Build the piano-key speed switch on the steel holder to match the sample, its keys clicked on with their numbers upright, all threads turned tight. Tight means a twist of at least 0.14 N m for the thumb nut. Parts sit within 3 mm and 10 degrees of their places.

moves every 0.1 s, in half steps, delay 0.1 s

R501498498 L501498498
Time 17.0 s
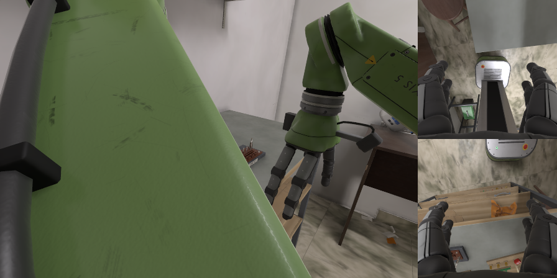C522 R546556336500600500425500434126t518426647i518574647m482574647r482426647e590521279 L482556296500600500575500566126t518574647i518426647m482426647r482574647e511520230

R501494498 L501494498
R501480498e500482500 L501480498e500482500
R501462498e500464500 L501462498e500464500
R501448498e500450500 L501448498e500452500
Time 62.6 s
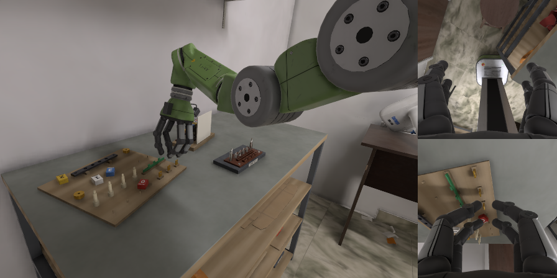C522 R474569389485596475586500448016t519484646i518516647m482516647r482484646e526516341 L436540268500600500517500598126t518574647i518426647m482426647r482574647e500504234

R468532463499482503500
R488522484
R499508494
R501498497500500500500
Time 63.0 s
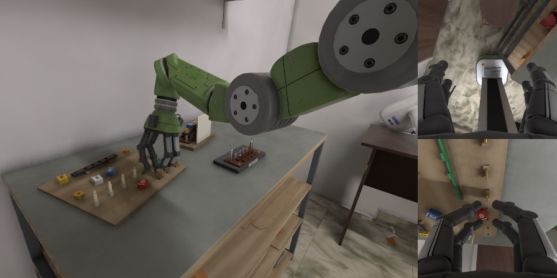C522 R470574385487596474590500456016t519484646i518516647m482516647r482484646e525518339 L436540268500600500517500598126t518574647i518426647m482426647r482574647e500504234

hold
R502498499
R502500499t500502500i500498500m500498500r500502500e500512500
R502510499i500496499m500496499r500504499e500516500
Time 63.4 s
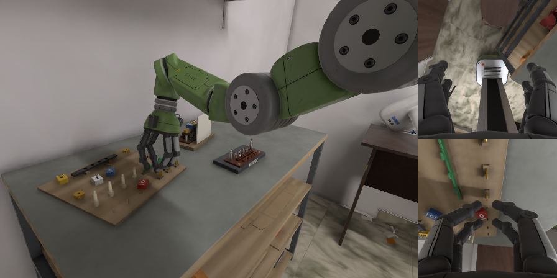C522 R470574385487596474590500456015t519485646i518515647m482515647r482485646e524518340 L436541268500600500517500598126t518574647i518426647m482426647r482574647e500504234

R501520497t500504499i500493498m500493498r500507498e500514500
R501520497t500501500i500499500m500499500r500501500e500506500
R501518497t500504499i500495499m500495499r500504499
R502510499t500500501i500502501m500502501r500497501
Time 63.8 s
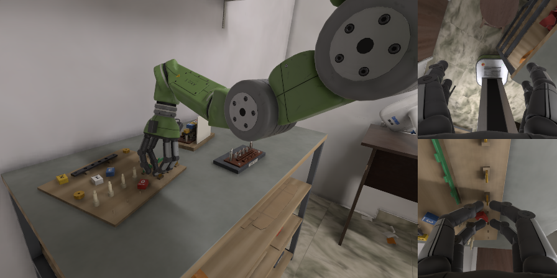C522 R470578385487596474590500456008t519487646i518511646m482511646r482489646e524520340 L436540268500600500517500598126t518574647i518426647m482426647r482574647e500504234

R502506499i500502501
R502500499r500497501
hold
hold
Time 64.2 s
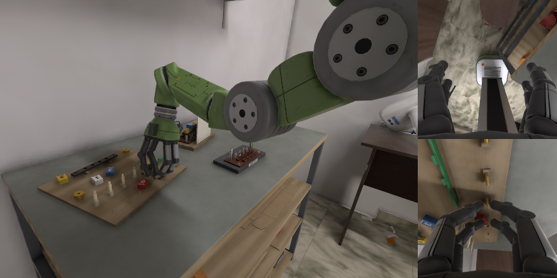C522 R470579385487596474590500456010t519487647i518513647m482513646r482487646e524521340 L436540268500600500517500598126t518574647i518426647m482426647r482574647e500504234

Rt500506500i500495500m500496500r500504500
hold
Rt500506500i500495500m500495500r500504500
Rt500505500i500494500m500495500r500504500
R503484498t500501499i500499499m500495500r500504500
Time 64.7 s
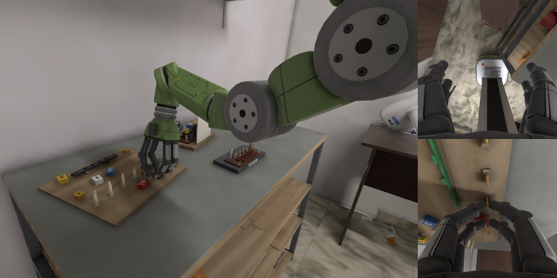C522 R470579385487596474590500456001t519492647i518509647m482509646r482491646e524521340 L436540268500600500517500598126t518574647i518426647m482426647r482574647e500504234

R503456498t500500499r500504500
R523434514500504500500t500504498i500494498m500498499r500502499
R557424540500506500500t500508497i500489496m500493496r500507496
R589434563500508500500t500511496i500485494m500488494r500512494
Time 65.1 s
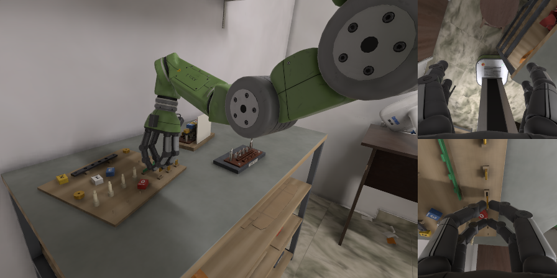C522 R472569387486596474589500454000t519493647i518509647m482506647r482493647e526516340 L436540268500600500517500598126t518574647i518426647m482426647r482574647e500504234

R610452574500510500500t500511495i500484493m500488494r500512494
R622472574499510498500
R625482572499510498500
R627490568500510500500
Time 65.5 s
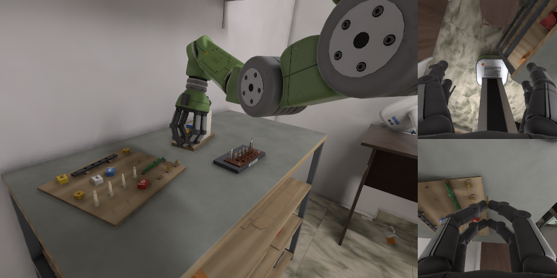C522 R498560404484596475585501447000t519494647i518508647m482505646r482494646e531509346 L436540268500600500517500598126t518574647i518426647m482426647r482574647e500504234

R630496564500510500500
R634502559501510497500
R636508556501510497500
R635518550502510499500
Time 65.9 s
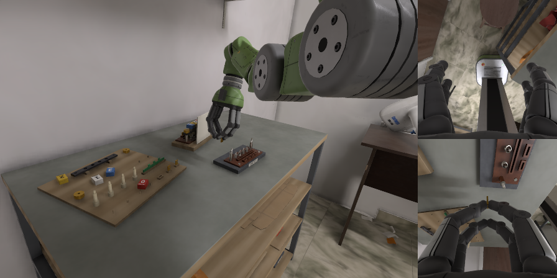C522 R524561416482595476581501441000t519494647i518508647m482505646r482494646e539505354 L436540268500600500517500598126t518574647i518426647m482426647r482574647e500504234

R627532545502510499500
R601542532502508499500
R560548518502506499500
R526540505
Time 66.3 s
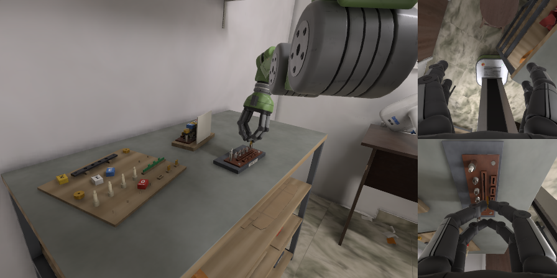C522 R544569424480595477577501436000t519494647i518508647m482505646r482494646e546507362 L436540268500600500517500598126t518574647i518426647m482426647r482574647e500504234

hold
R502504496
hold
hold
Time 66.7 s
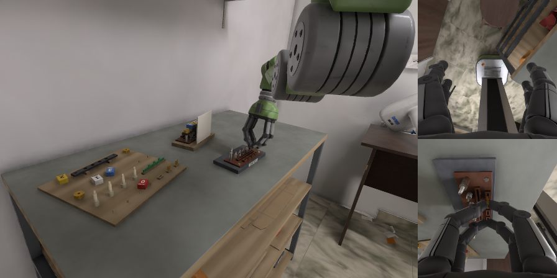C522 R545571424480595478577501436000t519494647i518508647m482505646r482494646e546508361 L436540268500600500517500598126t518574647i518426647m482426647r482574647e500504234

hold
R502504499502500499500
R502510499
R501510497502500499500
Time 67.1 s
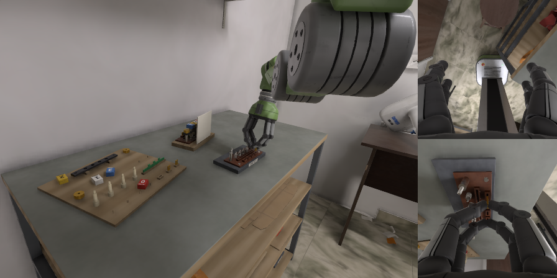C522 R545572424481596478577501436000t519494647i518508647m482505646r482494646e546509361 L436540268500600500517500598126t518574647i518426647m482426647r482574647e500504234

R502506499
R501506497
R502508499
hold
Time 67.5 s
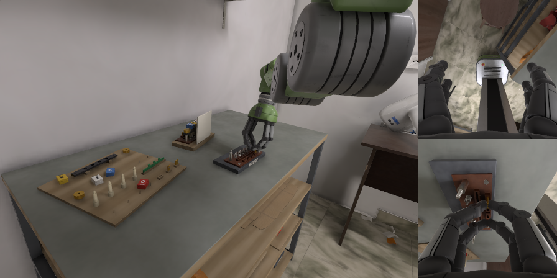C522 R545575424481596479577501436000t519494647i518508647m482505646r482494646e546510361 L436540268500600500517500598126t518574647i518426647m482426647r482574647e500504234

hold
hold
Rt500505498i500492497m500494498r500506498
Rt500501500i500499500m500499500r500501500
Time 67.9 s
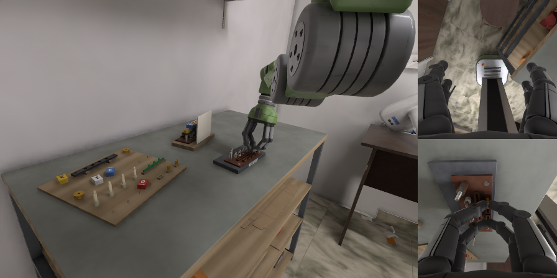C522 R545575424481596479577501436000t519494647i518508647m482505646r482494646e546510361 L436540268500600500517500598126t518574647i518426647m482426647r482574647e500504234

Rt500499500i500501500m500501500r500499500
Rt500498500i500502500m500502500r500498500
Rt500498499i500502499m500502499r500498499
Rt500497499i500502499m500503499r500497499
